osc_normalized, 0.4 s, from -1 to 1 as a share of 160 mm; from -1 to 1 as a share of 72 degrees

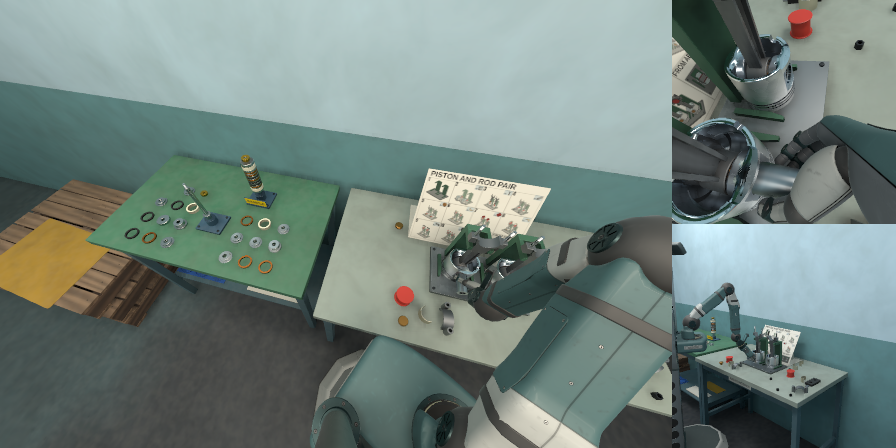R 505 60 69, 43 63 -65, 31 -78 -54, 39, tips 15 20 125, 22 74 126, 4 72 125. Base. Head 40 55. Camera -5 219 842, 44 37 -82, 64 -77 0

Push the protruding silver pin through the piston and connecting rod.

[-0.021, -0.002, -0.001, 0.000, 0.000, 0.000, 0.10, 0.000, 0.000, 0.000, 0.000, -0.011, 0.000, 0.000, -0.009, -0.001, 0.000, 0.000, 0.000, 0.000, 0.000]
